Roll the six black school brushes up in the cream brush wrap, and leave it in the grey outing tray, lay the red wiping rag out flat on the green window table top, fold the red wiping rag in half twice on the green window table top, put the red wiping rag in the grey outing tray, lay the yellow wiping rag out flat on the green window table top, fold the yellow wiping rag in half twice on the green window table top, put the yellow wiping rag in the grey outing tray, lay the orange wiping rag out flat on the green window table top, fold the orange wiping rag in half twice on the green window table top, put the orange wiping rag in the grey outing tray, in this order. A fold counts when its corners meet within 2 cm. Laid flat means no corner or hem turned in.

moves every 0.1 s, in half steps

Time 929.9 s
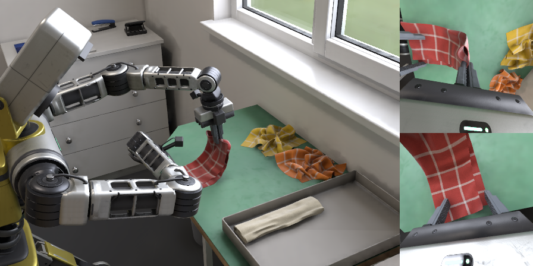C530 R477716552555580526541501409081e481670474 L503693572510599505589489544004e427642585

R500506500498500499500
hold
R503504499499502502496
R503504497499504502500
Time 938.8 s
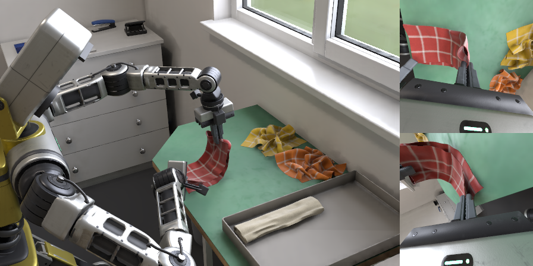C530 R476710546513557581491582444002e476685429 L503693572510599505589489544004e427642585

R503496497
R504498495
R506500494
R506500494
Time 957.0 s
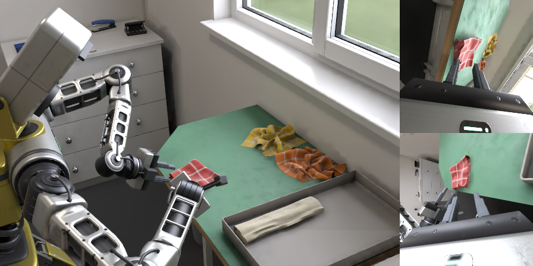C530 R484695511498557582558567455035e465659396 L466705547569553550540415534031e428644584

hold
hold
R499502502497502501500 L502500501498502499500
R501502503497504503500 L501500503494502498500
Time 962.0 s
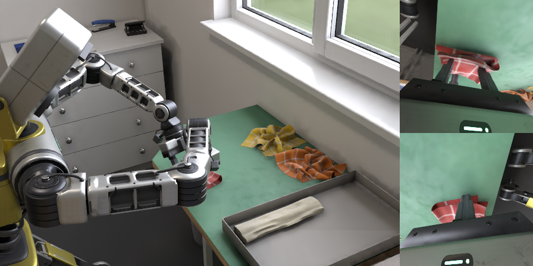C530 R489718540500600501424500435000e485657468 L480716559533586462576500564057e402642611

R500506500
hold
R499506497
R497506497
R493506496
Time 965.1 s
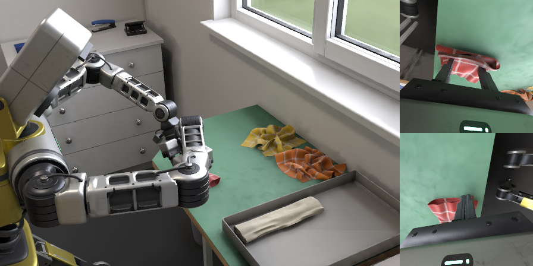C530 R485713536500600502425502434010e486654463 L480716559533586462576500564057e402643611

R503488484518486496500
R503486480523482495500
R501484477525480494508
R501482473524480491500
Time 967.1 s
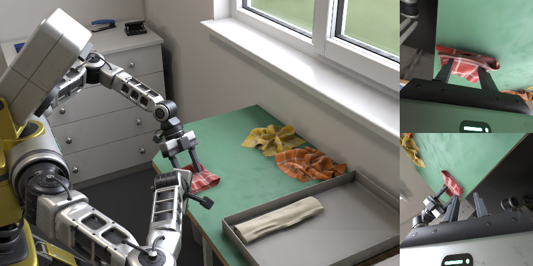C530 R480701513511571570481571432034e471658403 L480716559533586462576500565057e402643611

hold
R500500500 L500494500
L499484502
L499476502
L499472502
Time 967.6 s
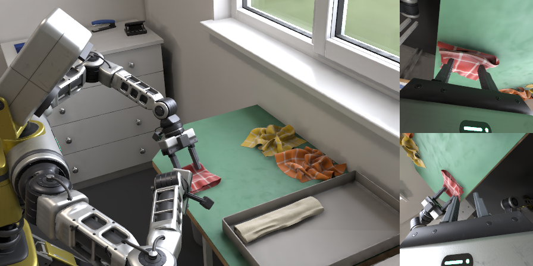C530 R480701513511571570481571432034e471658403 L480714560533586462576500565057e402641611

R499500502498498499500 L500472500
R500500506494496498503 L499478502
R499498515491492495500 L496486505500498500500
R499498521486490493500 L490490509497494501500
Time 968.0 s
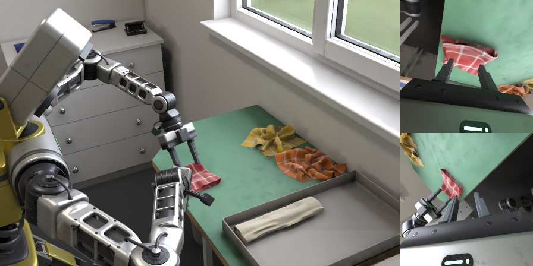C530 R480701515510573568484568429037e473658405 L480709560533586462576500565057e400639612

R499498527482488492500e535490552 L482488517497490501500
R500498532478484490504e538484562 L473486524496486501497e463484517
R500498536476482490500 L466480533496484501500e451484521
R499500540475482492503 L460476537493482502497e442486522
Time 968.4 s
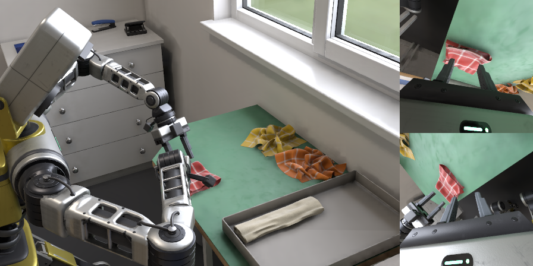C530 R480701521508582557497557418041e481656418 L474706565536586463569502572054e393637615

R498502542477482492500 L454474541493482502500
R500504544477482492503 L451472545495482502497
R500504544477480492500 L448470548495482502500
R500506544477480494503 L448470548493482502497
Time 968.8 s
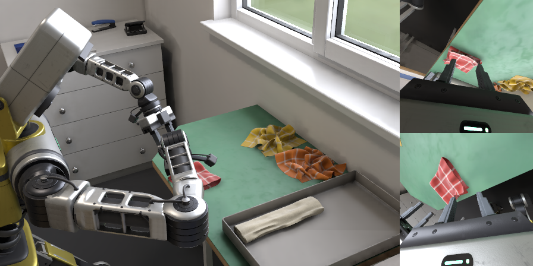C530 R479701530506590543512542410047e487653435 L464700574540584464559506581047e377635620

R502508545479480495500 L448470548493482502500
R502510545479480495500 L450472546493482502500
R502512545479480495500 L454474543495482502500e427508503
R500512542478480497505 L457474540496484501496e433506498
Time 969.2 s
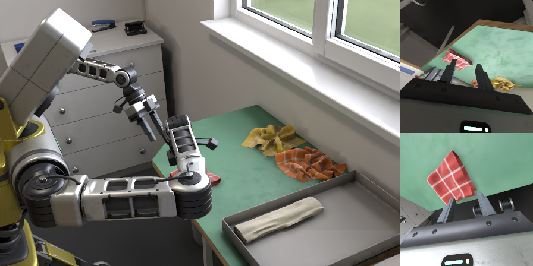C530 R480704540504596528527526407050e488651453 L453693584544583466547511587044e360638621

R502514539479480499500 L463478534494484500500e442514497
R503514535479478499500 L469484528493484502500
R502514532479478499500 L478488520496488501500
R501512528479480499503 L487492513497494501500
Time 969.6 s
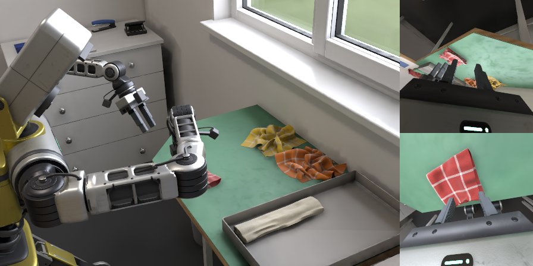C530 R480707548501599513542511410055e485650469 L446690590548582468537514592040e349641621

R500510523481482500500 L494496506
R502510520485484501500
R502508513489488501500
R501504509494494500500
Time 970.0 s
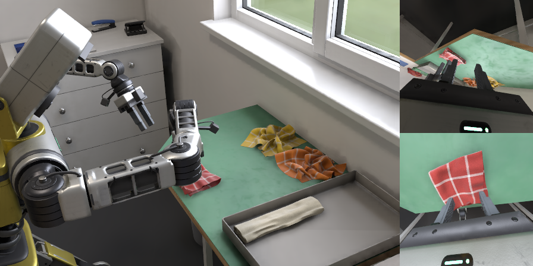C530 R480709552500600501552501415058e481650479 L446689591548582468537515592040e348641621

hold
R500500500
hold
hold
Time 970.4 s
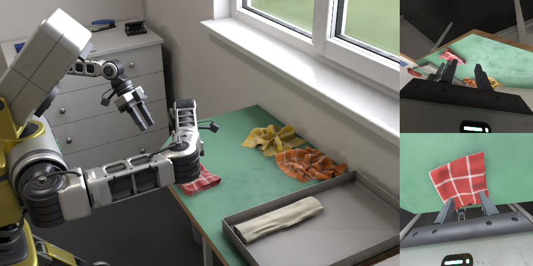C530 R480709552500600500553500415058e481650480 L446689591548582468537515592040e348641621

R498504495500500500486
R494506487500502500471
R489508482500504500500
R487508481500506500485
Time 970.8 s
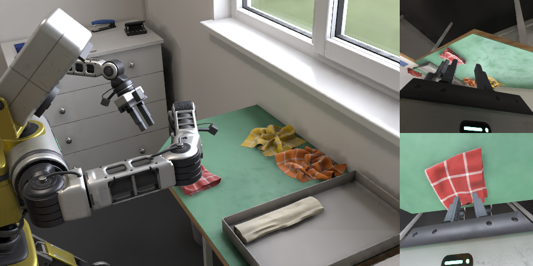C530 R479710550500600500552500414029e482650478 L446689591547582468537515592040e348641621

R489506482500506500500
R493506485
R496508492
R499512497
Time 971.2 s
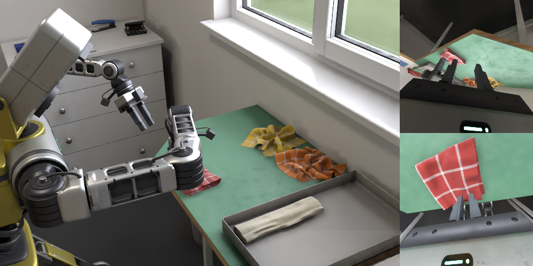C530 R477711547500600500549500413014e483651475 L446689591547582468537515592040e348641621

R498514499
R498518499
R498518499
R500518500
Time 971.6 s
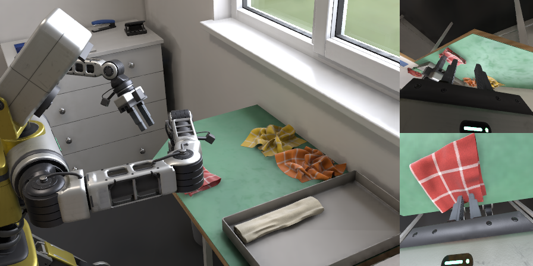C530 R477715547500600500549500413014e483653475 L446689591547582468537515592040e348641621

R500516500
R500514500500502500508
hold
hold
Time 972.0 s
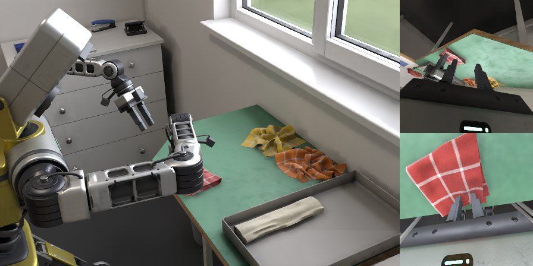C530 R477717547500600500549500413021e483654475 L446689591548582468537515592040e348641621

hold
R498502499500500500509 L500500500500498500500
hold
R501502498500500500508
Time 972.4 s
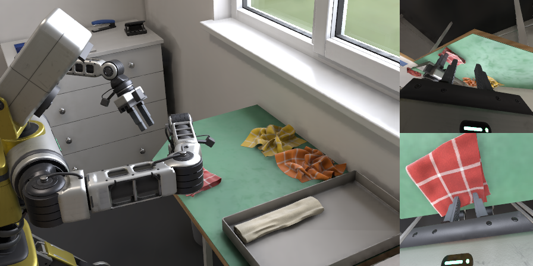C530 R477717547500600500549500413030e483654475 L446689591548582468536515592040e348641621

hold
R500502500499500502508
hold
R500502500500500500505
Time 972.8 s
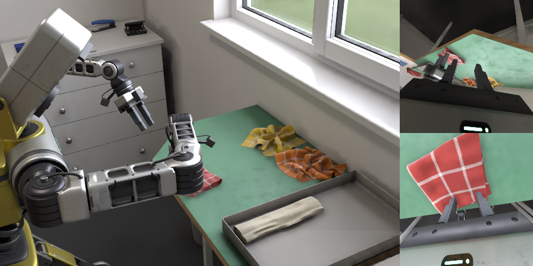C530 R477717547500600500549500413045e483654475 L446689591548582468536515592040e348641621

hold
hold
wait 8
R502496501
R504490501
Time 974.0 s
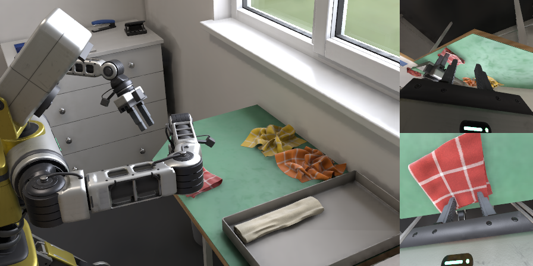C530 R477717547500600500549500413050e483654475 L446689591548582468536515592040e348641621

R504486501
R504486501500498500503
R506486506
R506486513500496500503
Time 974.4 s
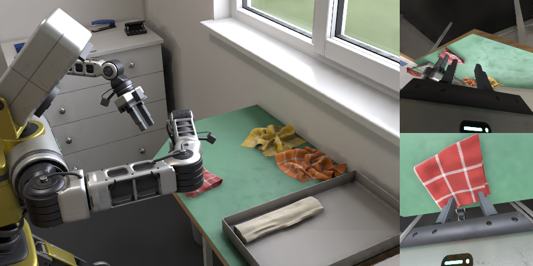C530 R478714547500600500549500413053e483652476 L446689591548582468536515592040e348641621

R507486517500496500500
R509486518500496500500
R509486516500494500500
R508488513
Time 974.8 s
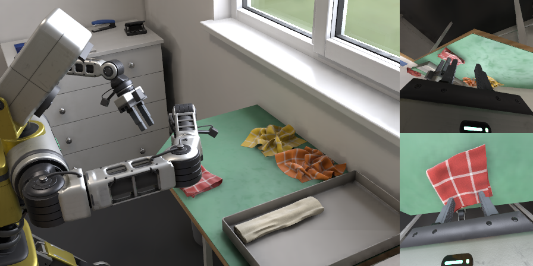C530 R480711551500600500552500415056e482651479 L446689591548582468536515592040e348641621

R506494508
R501498503500500500503
R500500500
hold
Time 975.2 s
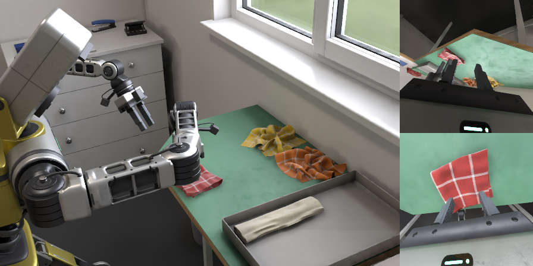C530 R480710552500600500553500415059e481651480 L446689591548582468536515592040e348641621

hold
hold
R501508496
R504514493
R505516491
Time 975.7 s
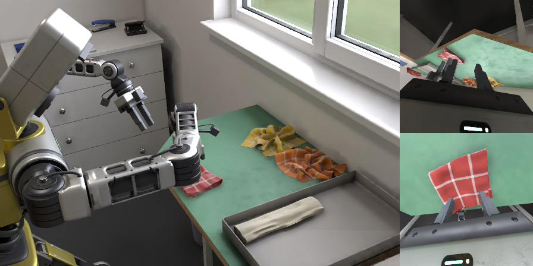C530 R481712551500600500553500415059e481652479 L446689591548582468536515592040e348641621

R504514493
R503514497
R501512498
R500514500
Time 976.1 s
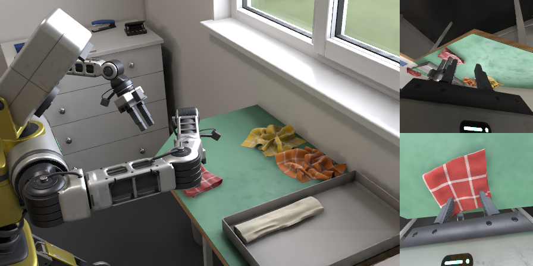C530 R481715550500600500553500415059e482653478 L446689591548582468536515592040e348641621

R500514500
R500514500
R500510500500498500497
R500506500500498500509
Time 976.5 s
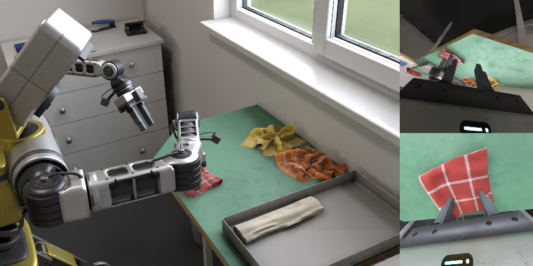C530 R481717550500600500553500415056e482654478 L446689591548582468536515592040e348641621

R500504500500500500500
R498504499500502500500
R498502499500504500500
R497502497500508500500
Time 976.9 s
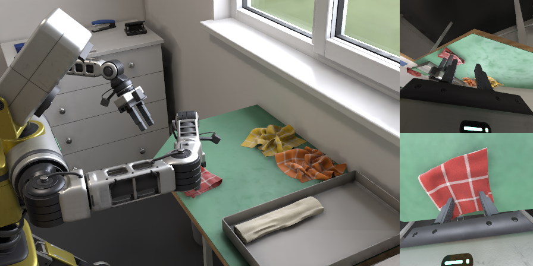C530 R481717550500600500552500415058e482654479 L446689591548582468536515592040e348641621

R495502496502512501500
R494502494502514501500
R492502493500514500500
R492504493500514500500
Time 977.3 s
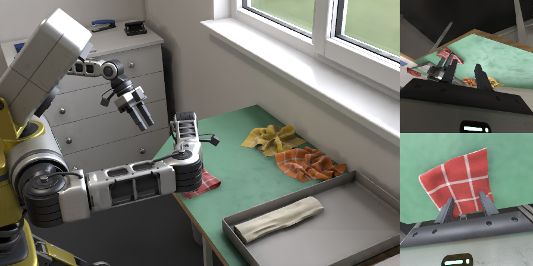C530 R480717549500600500544500410058e482654477 L446689591548582468536515592040e348641621

R492504493500514500500
R490502492499514502500
R488502492499514502500
R488502492500516500500
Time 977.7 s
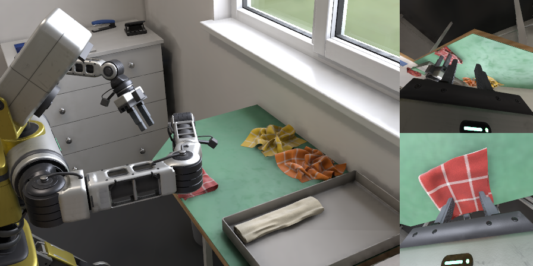C530 R478717548500600500535500406058e483654476 L446689591548582468536515592040e348641621

R490502492500516500500
R492502493502514501500
R492502493502514501500
R494502494499514502500
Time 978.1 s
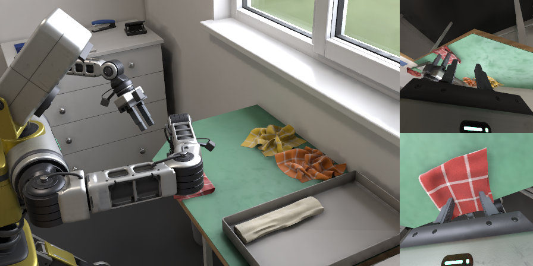C530 R476717546501600501525500403058e483654475 L446689591548582468536515592040e348641621

R493504496499512502500
R494504498500508500500
R496502499500506500500
hold
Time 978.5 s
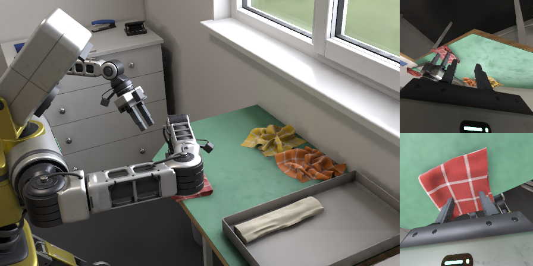C530 R475717546500600500518500402058e483654474 L446689591548582468536515592040e348641621

hold
hold
R498494499
R498486499
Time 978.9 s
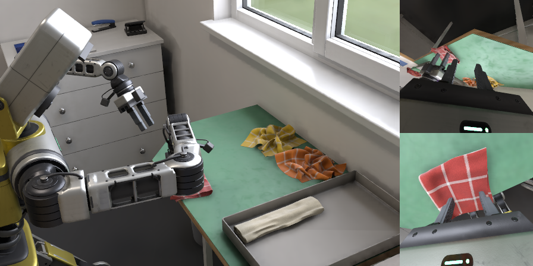C530 R475716545500600500518500402058e483654474 L446689591548582468536515592040e348641621

R500478500
R500474500
R500476500
R500480500
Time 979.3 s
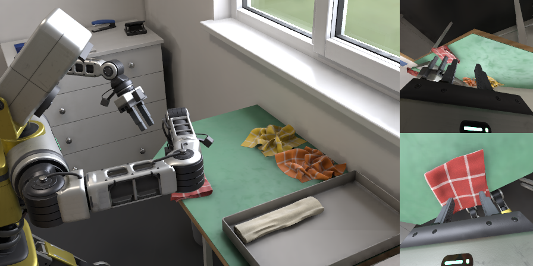C530 R475712545500600500518500402058e483652474 L446689591548582468536515592040e348641621

R501488498503500499500
R500492494506502500500
R498494489511504499500e509494473
R496492486515504499500e510490463
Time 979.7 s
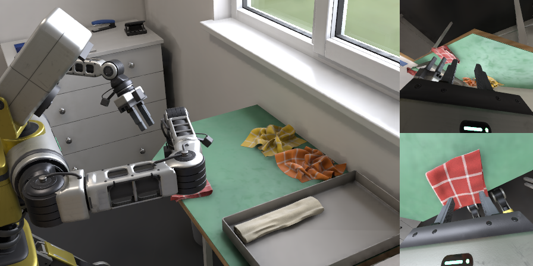C530 R474710544501600506516506402058e485650471 L446689591548582468536515592040e348641621

R496490482520506496500e513498449
R494490479524508498497e513502437
R491488476526508498500e512506432
R490488473526506498500e509506429
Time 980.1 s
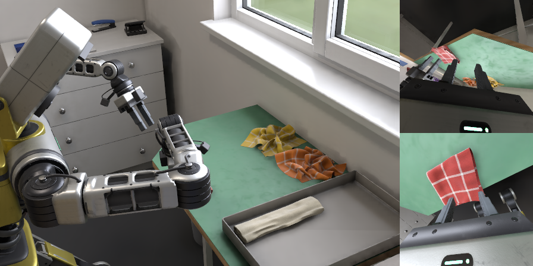C530 R473707539503597523511523403055e487650458 L446689591548582468536515592040e348641621

R491488471528506497500
R493490472528508499500
R493492472528508499500
R493494472528506499496
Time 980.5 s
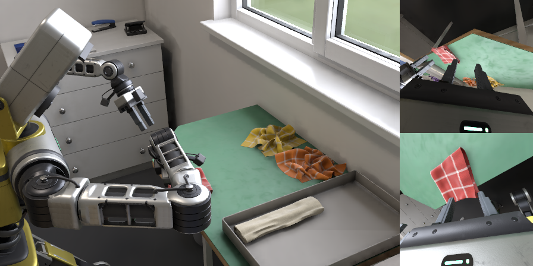C530 R471705533507590543507543410050e487653442 L446689591548582468536515592040e348641621

R490496473528506499500
R491500476527506501500
R493504477527506501500
R494506479527506501500
